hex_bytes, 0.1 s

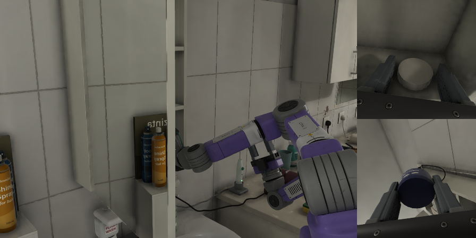R 282 333 1134, -32 -86 39, -68 49 54, 55. L -61 403 1129, -55 26 79, 82 0 57, 70. Camera 1530, 0 23 97, 100 0 0

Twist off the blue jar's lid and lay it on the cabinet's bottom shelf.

800800800800800800860814804781800800800417
